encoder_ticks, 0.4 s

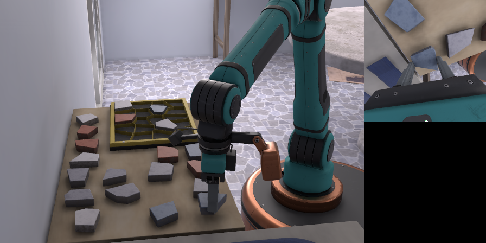R joints -57 17 91 0 72 -115, 467 634 847, 0 0 -100, -13 -99 0, 57. Camera 548 1505 1423, -2 -91 -41, -100 2 -1
1395,2237,3084,2047,2870,736,57

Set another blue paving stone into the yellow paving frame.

1449,2198,3098,2048,2895,814,52
